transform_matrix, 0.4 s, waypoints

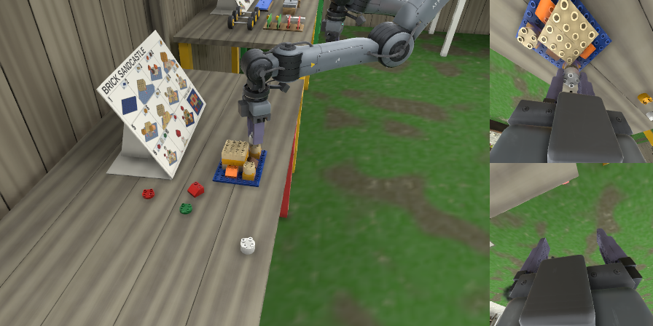R 390 37 140, 0 0 -100, 0 -100 0, 94. L 489 569 77, 0 0 -100, 66 -76 0, 31. Base. Camera 194 1382 660, 29 -73 -62, -93 -37 0
right matrix: 1.000 0.000 0.000 0.390 0.000 -1.000 -0.001 0.037 0.000 0.001 -1.000 0.140; gripper: 0.094
left matrix: 0.755 0.656 -0.002 0.489 0.656 -0.755 0.000 0.569 -0.001 -0.001 -1.000 0.077; gripper: 0.031
base: 0.000 0.000 0.000

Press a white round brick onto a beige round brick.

right matrix: 1.000 0.000 0.000 0.390 0.000 -1.000 0.000 0.038 0.000 0.000 -1.000 0.140
left matrix: 0.757 0.653 0.001 0.489 0.653 -0.757 0.001 0.569 0.001 0.000 -1.000 0.072; gripper: 0.000
